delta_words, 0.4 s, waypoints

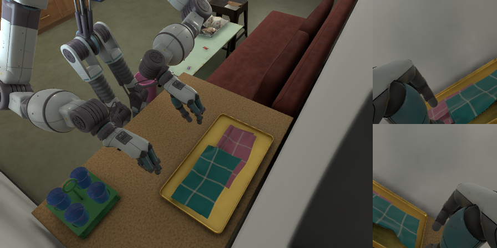R -128 679 378, 34 91 -24, 75 -41 -52, 14, tips 21 33 154, 23 82 155, 9 54 93. L 14 676 583, 34 91 -24, -75 41 52, 14, tips 21 -34 153, 23 -82 155, 9 -54 93. Base. Camera 811, -2 77 64, 100 2 0

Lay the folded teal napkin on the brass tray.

R left 39 up 42 away 7 tipaway 5 tipleft 7t500500499i500500500m500500499 L left 20 up 42 away 35 tipaway 5 tipleft 7 open 1t500501500i500500500m500499500 B500500500
